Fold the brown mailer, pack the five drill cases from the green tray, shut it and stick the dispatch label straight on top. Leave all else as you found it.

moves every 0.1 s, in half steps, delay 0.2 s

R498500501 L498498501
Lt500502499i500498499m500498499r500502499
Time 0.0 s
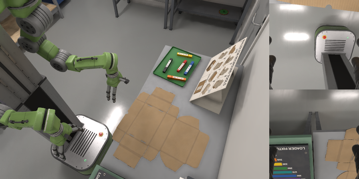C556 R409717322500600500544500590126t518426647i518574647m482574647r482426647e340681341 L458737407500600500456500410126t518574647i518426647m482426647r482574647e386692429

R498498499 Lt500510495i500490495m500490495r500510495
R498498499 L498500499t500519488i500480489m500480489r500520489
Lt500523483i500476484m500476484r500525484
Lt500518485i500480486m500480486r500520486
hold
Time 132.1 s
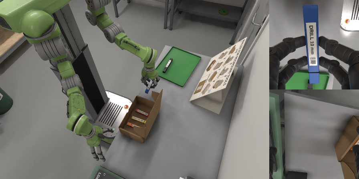C556 R444742327524597495521500598126t519426647i518574647m482574647r482426647e402707398 L504750423501600501412501547013t519511646i518483646m482485645r482514644e454694482

L438502408
L448502403
L459502400
L466502395
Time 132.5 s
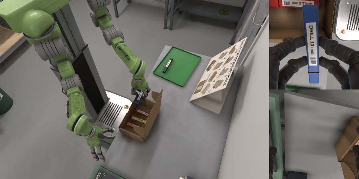C556 R444742327524597495521500598126t519426647i518574647m482574647r482426647e402707398 L490751404501600500411501545013t519511646i518483646m482485645r482514644e453692474

L482504398
L501506405
L510504432
L506500469
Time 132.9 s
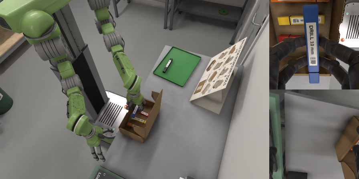C556 R444742327524597495521500598126t519426647i518574647m482574647r482426647e401707398 L485752382500600501411500545013t519511646i518483646m482485645r482514644e456688456

L502498494m500526487r500476488
hold
hold
Re501498498 L524514490e516510479
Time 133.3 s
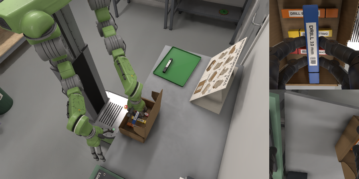C556 R444742327524597495521500598126t519426647i518574647m482574647r482426647e401707398 L486753375500600500411500545013t519511646i518483646m482485645r482514644e458685448

L546532477
L541552478
L522564489
L506564500
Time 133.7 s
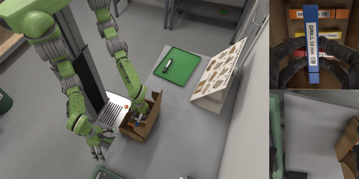C556 R444742327524597495521500598126t519426647i518574647m482574647r482426647e401707398 L492757373500600500411500545013t519511646i518483646m482485645r482514644e461687444

L499548504498500499500t500484492i500524489m500520491r500481492
L497526503t500495498i500509497m500507498r500493498
L499510504t500501500i500499500m500499500r500501500
Lt500501500m500499500r500501500
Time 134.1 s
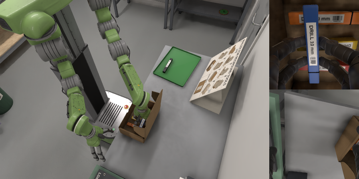C556 R444742327524597495521500598126t519426647i518574647m482574647r482426647e401706398 L493769372500600500411500545013t519511646i518482646m482485645r482514645e464689441

L499500502t500501500i500498500m500499500r500501500
Lt500502500i500498500m500498500r500502500
Lt500503500i500497500m500497500r500503500
hold
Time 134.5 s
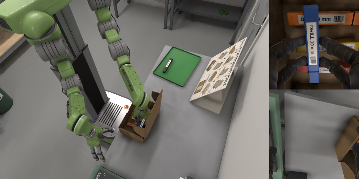C556 R444742327524597495521500598126t519426647i518574647m482574647r482426647e401706398 L494770372500600500411500545018t519514646i518480646m482482646r482516645e464690441

Lt500505500i500499500r500502500
Li500501500r500501501
Lt500504500r500502501
hold
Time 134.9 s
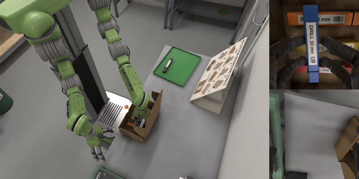C556 R444742327524597495521500598126t519426647i518574647m482574647r482426647e401706398 L493770372500600500411500545024t519518646i518478646m482480646r482519645e464690441

L499496502
L499474502
L496448505
L484426521e485492525
L470418542
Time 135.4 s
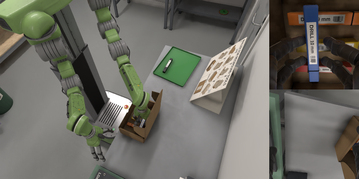C556 R444742327524597495521500598126t519426647i518574647m482574647r482426647e401706398 L493768371500600500411500545026t519521646i518479646m482479646r482520646e464690441

L472436573
L481466601
L502488615
L520496615
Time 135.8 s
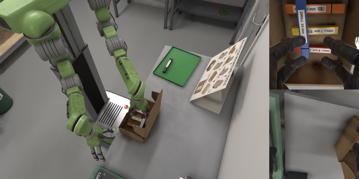C556 R444742327524597495521500598126t519426647i518574647m482574647r482426647e401706398 L490754377501600499411501545026t519521646i518479646m482479646r482520646e459689452

L535500613
L542502611e492516568
L549502609
L552502605t500503500i500497500m500496500r500504500
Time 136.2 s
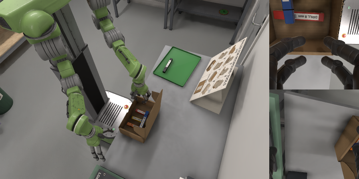C556 R444742327524597495521500598126t519426647i518574647m482574647r482426647e401706398 L492751402501600498411501545026t519521646i518479646m482479646r482520646e455693471

L556502605t500507500i500493500m500493500r500507500
L558504605
L559504603502502499500
L561504602
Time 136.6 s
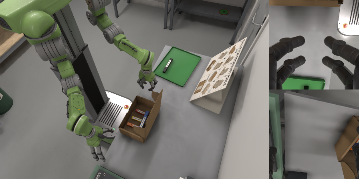C556 R444742327524597495521500598126t519426647i518574647m482574647r482426647e401706398 L503752424500600499411501545031t519524646i518477646m482477646r482523646e453695483

L564504598502502499500
L564506598502502501500
L567506597
L567506595502502499500
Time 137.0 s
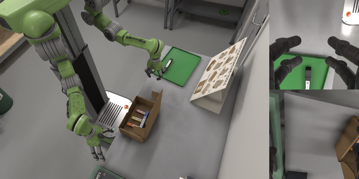C556 R444742327524597495521500598126t519426647i518574647m482574647r482426647e401706398 L514753442500600499411501546040t519528646i518472646m482473646r482527646e453697489

L567506589
L559506578501502498500
L536504549
L513500520
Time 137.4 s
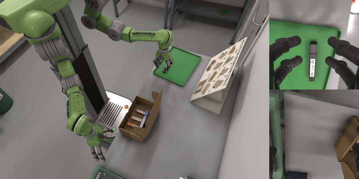C556 R444742327524597495521500598126t519426647i518574647m482574647r482426647e401706398 L530754464500600500412500547040t519528646i518472646m482473646r482527646e458698491

hold
hold
L510522525500502500500t500498500i500502500m500502500r500498500
L521546551i500504500m500503500r500497500
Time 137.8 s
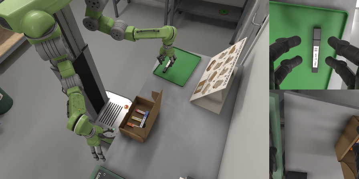C556 R444742327524597495521500598126t519426647i518574647m482574647r482426647e401706398 L535755470500600499412500548040t519528646i518472646m482473646r482527646e461698492

L524562556500502500500t500490498i500514497m500514497r500486497
L520568547t499500500i500501500m500501500r500499500
L512568532t500492498i500511497m500511497r500489497
L504558516t500500502i500499502m500499502r500501502
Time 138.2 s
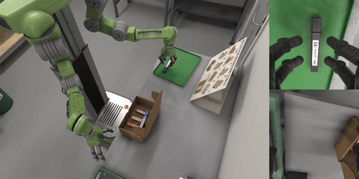C556 R444742327524597495521500598126t519426647i518574647m482574647r482426647e401706398 L538762478499600499413500549032t519525646i518476646m482476646r482523646e463701493

L500536506t500497501i500502501m500502501r500498501
L499514502t500498501i500501502m500501502r500504502
Lt500495500i500504501m500503501
Lt500495500i500504500m500504500
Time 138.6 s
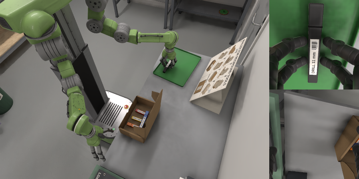C556 R444742327524597495521500598126t519426647i518574647m482574647r482426647e401706398 L540774482499600500413500549024t519521647i518481646m482481646r482519646e465705494

L498500501t500495500i500505500m500505500
Lt500501500i500506500m500501500
Lt500492497i500512496m500511496r500488497
Lt500483492i500523488m500523489r500476490
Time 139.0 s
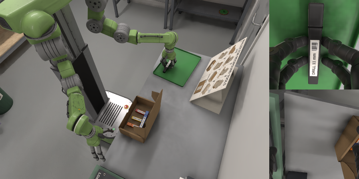C556 R444742327524597495521500598126t519426647i518574647m482574647r482426647e401706398 L540775482500600500413500549016t518517647i518484647m482484647r482521647e464706494

Lt500475488i500530482m500530483r500468484
L499500502m500528484r500472486
Lt500477489m500528485
hold
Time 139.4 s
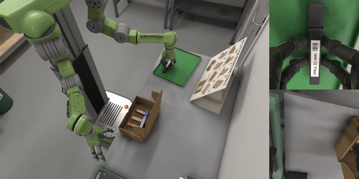C556 R444742327524597495521500598126t519426647i518574647m482574647r482426647e401706398 L540775482500600500413500549013t519516646i518487646m482487645r482516645e464706494

hold
L498488499
L497472497
L488440484
L476416465
L460420441
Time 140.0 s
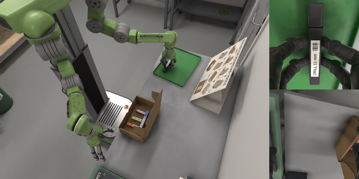C556 R444742327524597495521500598126t519426647i518574647m482574647r482426647e401706398 L540773482500600500413500549013t519516646i518487646m482487645r482516645e464705494

L448438424
L441456413499498502500e473488486
L438466408e477500485
Re501500498 L437476406499498502500e481508485
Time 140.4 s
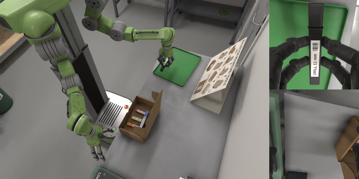C556 R444742327524597495521500598126t519426647i518574647m482574647r482426647e401706398 L535759473501600500413501549012t519516646i518487646m482487645r482516645e459699493

L437482406499498502500e486500484
L435488405499498502500e490496483
Re500498500 L435490404499498502500e493502479
L433494405e498502477
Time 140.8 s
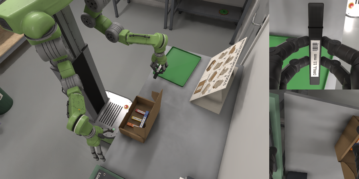C556 R444742327523597495521500598126t519426647i518574647m482574647r482426647e401706398 L520752451501600500412501547012t519516646i518487646m482487645r482516645e454700490

L435496405498498501500e499496473
L435496405498496501500e500490469
L433498405e502490463
L433500405e503492457
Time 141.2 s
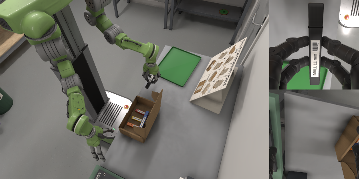C556 R444742327524597495521500598126t519426647i518574647m482574647r482426647e401706398 L507751431501600501411500546012t519516646i518487646m482487645r482516645e453699485

L435500404498498501500m500527486e504492449
L442500401e506490439
L449500397e509486430
L458502395
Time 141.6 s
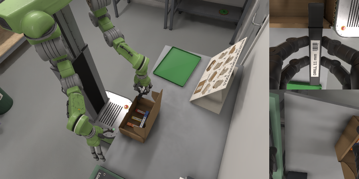C556 R444742327524597495521500598126t519426647i518574647m482574647r482426647e401706398 L494751411500600501411500545012t519516646i518487646m482487645r482516645e453698476

L467504394498500499500
L482506398
L497504412
L504500447
